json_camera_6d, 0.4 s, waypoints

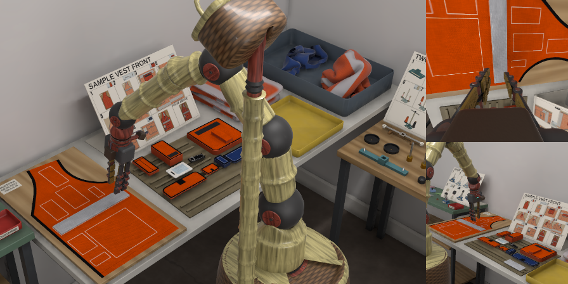R -311 129 2136, -17 75 64, -69 -56 47, 35. Base. Camera 1450, 1 -81 -58
{"arm": {"position": [-0.311, 0.129, 2.136], "rotation": [-0.706, 0.361, -0.609, -0.687, -0.556, 0.467], "gripper": 0.035}, "base": [0.000, 0.000, 0.000]}

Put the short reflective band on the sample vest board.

{"arm": {"position": [-0.162, 0.074, 2.186], "rotation": [-0.721, 0.396, -0.569, -0.630, -0.716, 0.300], "gripper": 0.064}, "base": [0.000, 0.000, 0.000]}
